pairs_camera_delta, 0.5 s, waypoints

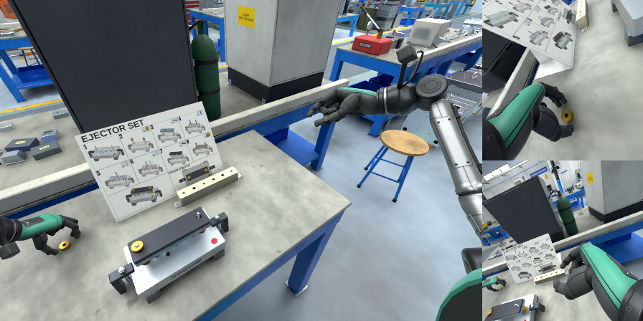R 185 -108 550, -83 51 23, -18 -64 75, 16, tips 15 25 124, 15 68 125, 6 44 74, -10 40 66, -22 39 60. L -529 246 663, 0 76 65, -43 59 -69, 44, tips 15 -17 125, 24 -76 125, 6 -76 125, -10 -40 66, -22 -39 59. Base. Head -15 39. Camera 638, 1 -76 -65

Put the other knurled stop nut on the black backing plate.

R: position x=+0 y=+0 z=+0 grip=-1 thumb thumb_x=+0 thumb_y=+0 thumb_z=+0 index index_x=-1 index_y=+0 index_z=+0 middle middle_x=+0 middle_y=+0 middle_z=+0 ring ring_x=+0 ring_y=+0 ring_z=+0 little little_x=+0 little_y=+0 little_z=+0 | L: position x=+0 y=+3 z=+3 rotation rx=+0.0 ry=-0.1 rz=+0.2 grip=-7 thumb thumb_x=+0 thumb_y=-5 thumb_z=+0 index index_x=+0 index_y=+5 index_z=+0 middle middle_x=+0 middle_y=+5 middle_z=+0 ring ring_x=+0 ring_y=+0 ring_z=+0 little little_x=+0 little_y=+0 little_z=-1 | base forward=+0 left=+0 turn_left=+0.0 | head pan=+0.0 tilt=-0.1
